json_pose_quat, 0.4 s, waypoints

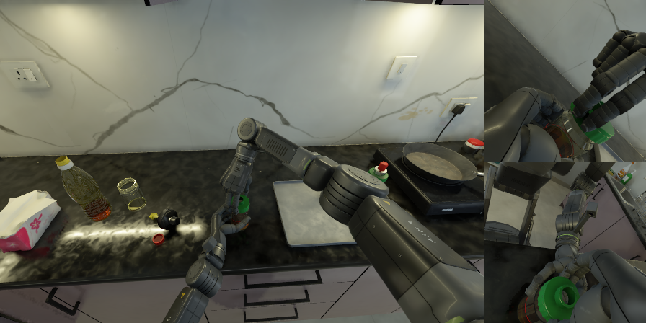R 482 -18 119, -1 0 -100, -84 55 0, 52, tips 14 14 124, 23 82 125, 6 81 125, -10 43 56, -22 42 51. L 481 -19 63, 57 -81 -12, -82 -58 0, 51, tips 16 -14 124, 21 -80 125, 4 -81 125, -13 -82 122, -28 -78 109. Base. Head -3 40. Camera 77 -4 624, 76 -4 -64, -5 -100 0
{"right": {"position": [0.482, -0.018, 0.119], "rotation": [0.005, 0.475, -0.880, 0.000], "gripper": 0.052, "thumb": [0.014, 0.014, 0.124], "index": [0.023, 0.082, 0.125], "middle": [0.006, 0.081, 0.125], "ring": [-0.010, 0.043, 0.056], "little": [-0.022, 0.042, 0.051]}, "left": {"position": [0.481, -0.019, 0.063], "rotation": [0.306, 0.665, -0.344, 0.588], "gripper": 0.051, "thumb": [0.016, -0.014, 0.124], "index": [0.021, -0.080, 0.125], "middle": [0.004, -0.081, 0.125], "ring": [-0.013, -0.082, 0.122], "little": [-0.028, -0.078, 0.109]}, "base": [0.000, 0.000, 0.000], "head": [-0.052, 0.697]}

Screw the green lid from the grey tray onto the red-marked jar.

{"right": {"position": [0.482, -0.021, 0.116], "rotation": [0.006, 0.113, -0.994, 0.003], "gripper": 0.038, "thumb": [0.019, 0.057, 0.110], "index": [0.021, 0.059, 0.121], "middle": [0.006, 0.058, 0.118]}, "left": {"rotation": [0.303, 0.666, -0.346, 0.587], "gripper": 0.036, "thumb": [0.018, -0.056, 0.111], "index": [0.020, -0.055, 0.120], "middle": [0.005, -0.066, 0.122], "ring": [-0.013, -0.077, 0.121], "little": [-0.028, -0.075, 0.109]}, "head": [-0.050, 0.695]}
